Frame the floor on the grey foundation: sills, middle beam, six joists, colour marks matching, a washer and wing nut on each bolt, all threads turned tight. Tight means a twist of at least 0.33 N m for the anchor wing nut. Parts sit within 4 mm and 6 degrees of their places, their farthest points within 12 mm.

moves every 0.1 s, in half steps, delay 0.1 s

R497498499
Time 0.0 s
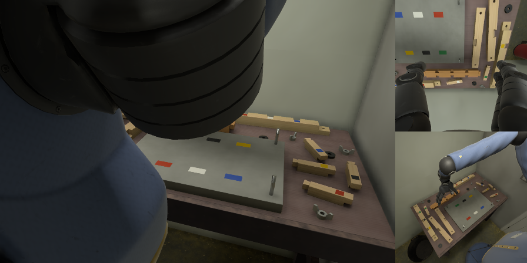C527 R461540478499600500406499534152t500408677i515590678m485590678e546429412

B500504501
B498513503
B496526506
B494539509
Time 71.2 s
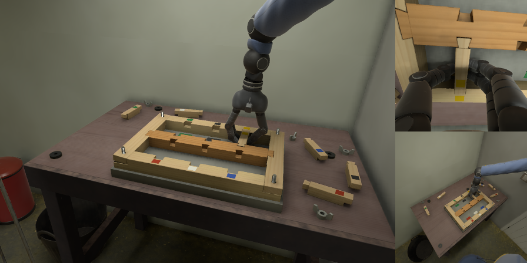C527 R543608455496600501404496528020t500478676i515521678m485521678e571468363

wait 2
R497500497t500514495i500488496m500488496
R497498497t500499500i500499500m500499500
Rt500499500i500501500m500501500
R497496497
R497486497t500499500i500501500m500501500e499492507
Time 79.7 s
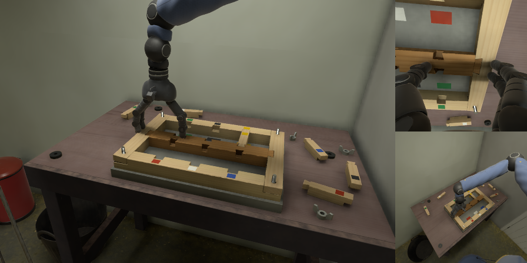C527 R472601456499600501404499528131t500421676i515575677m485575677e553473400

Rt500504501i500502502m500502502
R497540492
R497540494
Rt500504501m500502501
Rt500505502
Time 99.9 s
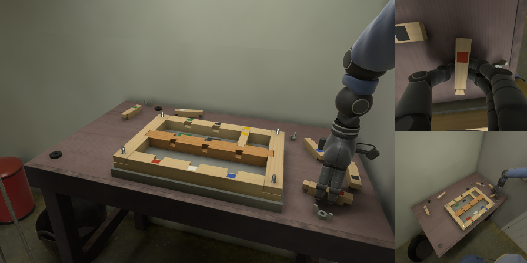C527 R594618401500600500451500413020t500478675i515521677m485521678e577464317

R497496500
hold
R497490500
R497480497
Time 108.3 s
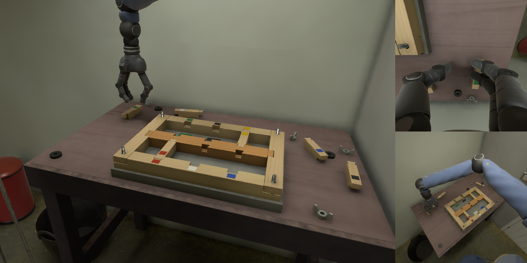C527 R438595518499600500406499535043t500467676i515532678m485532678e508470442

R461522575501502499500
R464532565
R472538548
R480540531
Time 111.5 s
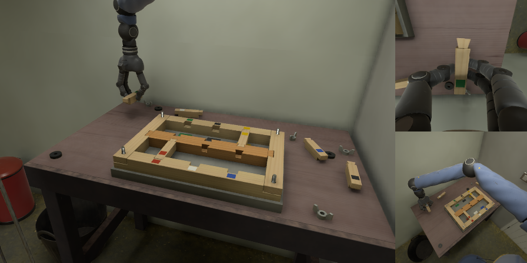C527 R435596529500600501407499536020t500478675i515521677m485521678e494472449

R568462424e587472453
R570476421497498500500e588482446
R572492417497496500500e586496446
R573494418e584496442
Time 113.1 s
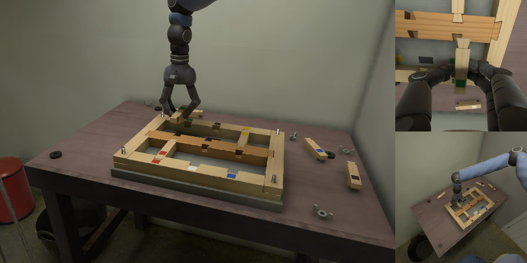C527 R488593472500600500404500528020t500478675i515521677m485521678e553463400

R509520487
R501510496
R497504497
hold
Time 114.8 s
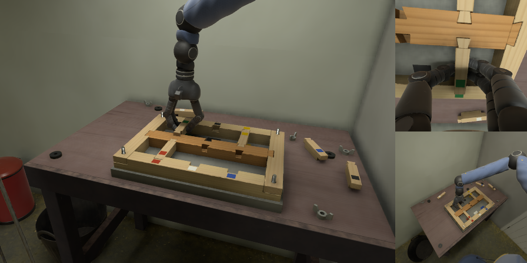C527 R490605470497600500404497528020t500478675i515521678m485521678e555469397

R499514499
R499508499
hold
hold
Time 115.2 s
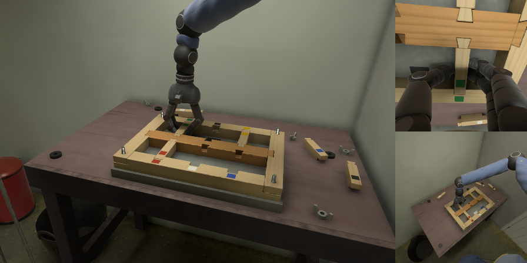C527 R490608470497600500404497528020t500478675i515521677m485521678e554471397

R499500499t500520492i500483494m500483494
R499498499t500507498i500494498m500494498
Rt500499500i500501500m500501500
R499496499t500498500i500502500m500502500
R499486499t500497500i500503500m500503500
R497474500499502501500t500496500i500504500m500504500
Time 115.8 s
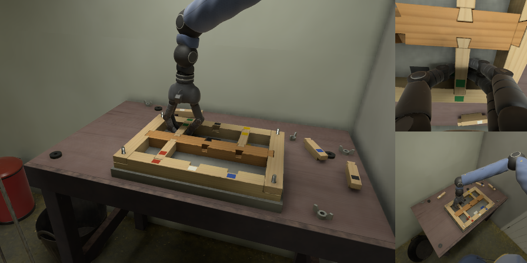C527 R490607470497600500404497528025t500476676i515523678m485523678e554471397

R498454509500506500500t500491500i500508500m500508500
R498442520500512500500t500493500
R497450541499524499500t500495501e488480522
R498472555499534499500e476492538
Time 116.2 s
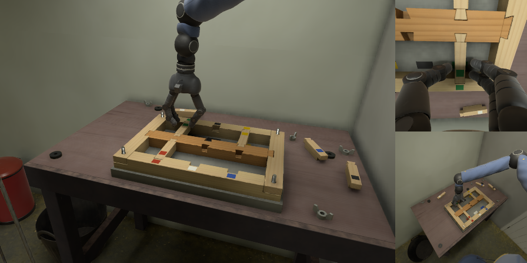C527 R490598473496600500406496534040t500468676i515531678m485531678e555468396

R500488568499538499500i500501500m500501500
R501494566499540499500
R501496564499540499500
R500494565500538497500
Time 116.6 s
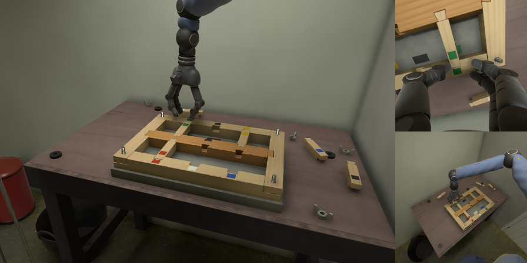C527 R491597487497600500419498559043t500467677i515532678m485532678e550467404

R501496564500538497500
R498496564500538497500e462512544
R500498565500538497500e462510541
R498496567501538499500e461510543
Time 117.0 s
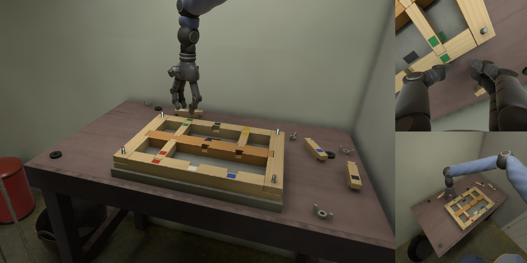C527 R492596501498600499439499579043t500467677i515532678m485532678e543470413

R500498565501540499500
R500498565503540497500
R500502565501538496500
R500504565500538497500
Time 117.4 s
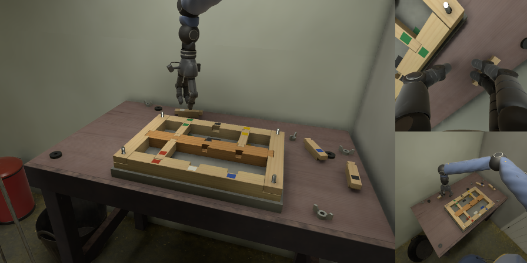C527 R492597515498600500463500593043t500467677i515532678m485532678e535472421

R500506565501538499500
R500510562501538499500
R500514559503536497500
R498518555503534497500
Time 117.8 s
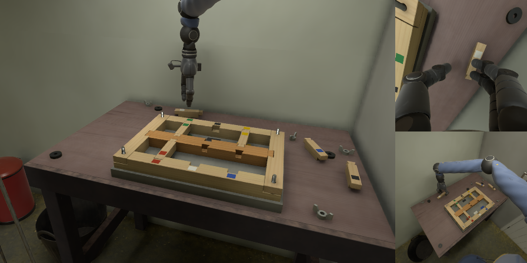C527 R493599529499600499490501600043t500467677i515532678m485532678e524476430

R500526544501526499500e441524538
R500532533501520499500
R499526518503512497500
R497518506
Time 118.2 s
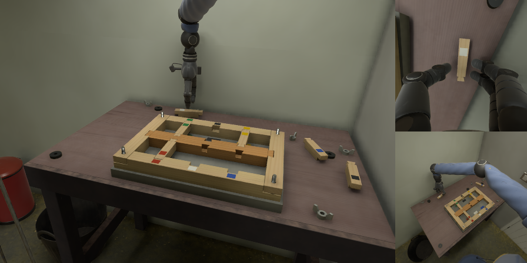C527 R493605538499600500508500600043t500467677i515532678m485532678e513481437

R499506499
R497500497500500500500
hold
hold
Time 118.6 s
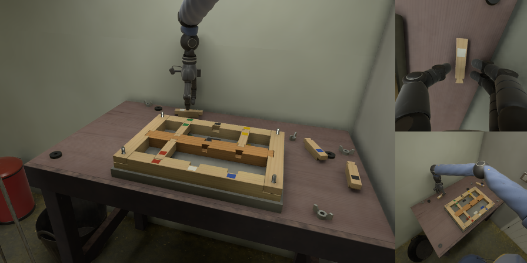C527 R493607538500600500509500600043t500467677i515532678m485532678e512483437

R497504497
R498512496
R498524496
R497530497
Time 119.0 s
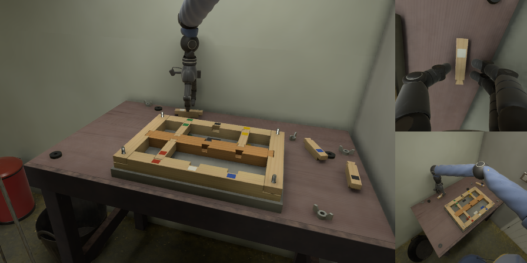C527 R493609538500600500509500600043t500467677i515532678m485532678e511484438

R497534497
R497530497t500504500i500496500m500496500
R497522497t500512500i500488500m500488500
R499510499t500512500
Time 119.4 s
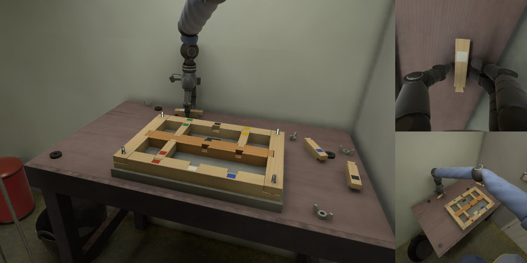C527 R493617538500600500509500600039t500469677i515530678m485530678e508488438

R499502499t500511500i500488500m500488500
Rt500506498i500495499m500495499
Rt500517493i500488495m500488495
Rt500527487i500480491m500480491
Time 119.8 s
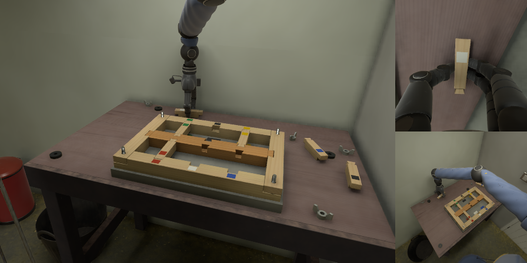C527 R493618538500600500509500600023t500477677i515522679m485522679e508489438

R497498497t500528486i500479491m500479491
Rt500529486i500477491m500477491
R497490497
R497480497
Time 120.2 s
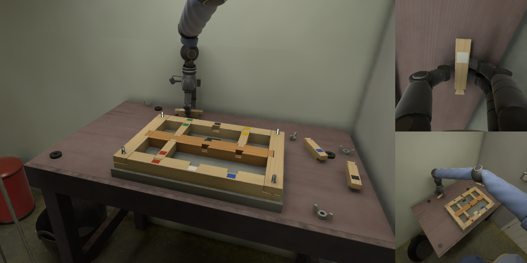C527 R493618538500600500509500600020t500479676i515521678m485521678e508489438

R498460493500498500500
R499438486500496500500
R503422470500490500500e543454483
R505418445500480500500e564448469
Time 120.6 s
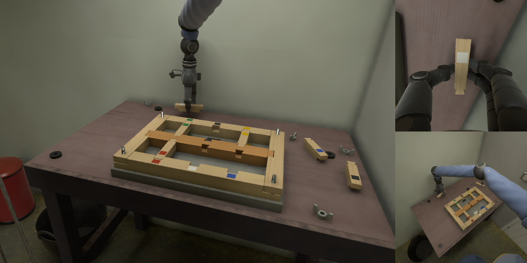C527 R493609536500600501507499600020t500479676i515521678m485521678e512485436

R508426420500472500500e579452453
R509444402499468501500e583464440
R508464394499464501500e577476438
R511478391497462500500e572482431
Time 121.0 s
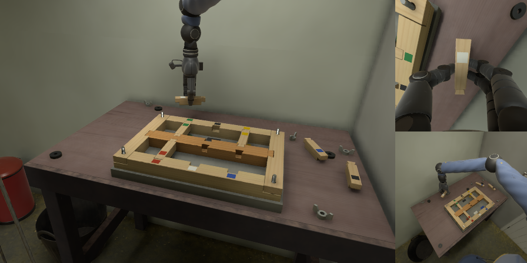C527 R495596520500600501487499599020t500479676i515521678m485521678e530474425

R510490389497460500500e565488432
R510496389497460500500e561490431
R508498388497460503500e558490431
R511496388499462501500
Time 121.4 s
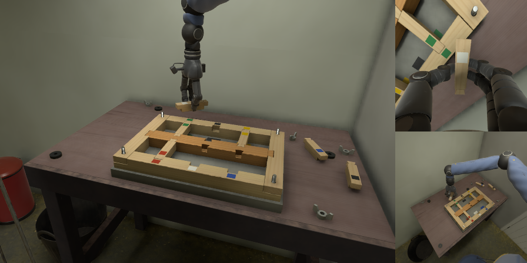C527 R498594497501600501460499592020t500479676i515521678m485521678e545470410

R513498386497462500500
R511498388497462500500
R508500388497460500500e545494425
R508498388499460501500e541490426
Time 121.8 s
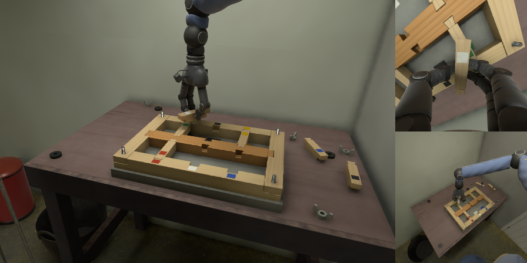C527 R500594474500600501437499577020t500479676i515521678m485521678e557468394

R510498392499462501500
R509498394497464500500
R510498398497464500500
R508500406499466501500e527496430
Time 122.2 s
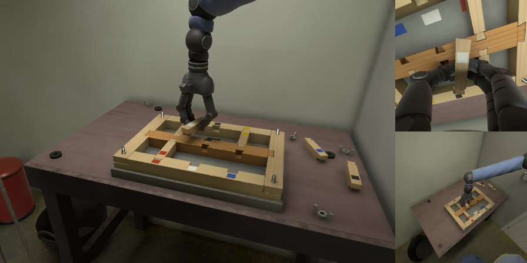C527 R503594452500600501418500557020t500479676i515521678m485521678e565466378

R508502412499470501500e524494433
R505502421500474500500
R506504429499476499500
R505504442499480499500
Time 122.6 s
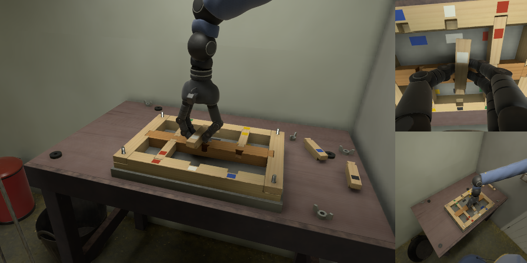C527 R505595434500600501408500538020t500479676i515521678m485521678e571465363

R501508455499484501500
R500510470499490501500
R499508483
R498502493499498499500
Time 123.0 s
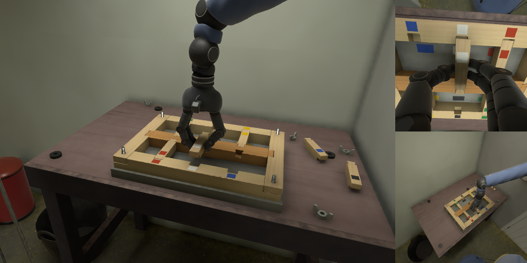C527 R505597426500600500404499529020t500479676i515521678m485521678e573466356

hold
hold
R499502499501500501500
R499510499500500503500
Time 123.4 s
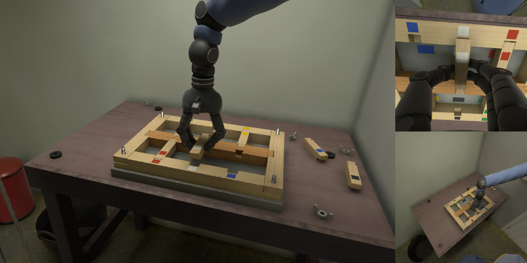C527 R506598426500600500404500528020t500479676i515521678m485521678e573467356

R499518499
R497522500
R496522499
R497518497
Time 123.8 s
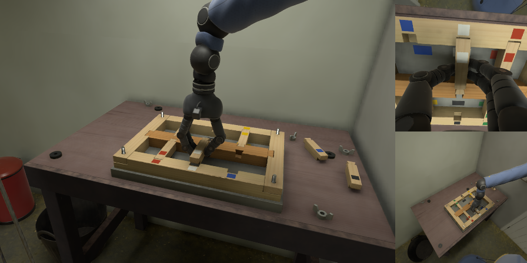C527 R506602426499600500404499528020t500479676i515521678m485521678e573468356

R499516499
R499516499e499506501
R497516497e499506501
R497514497e500504500
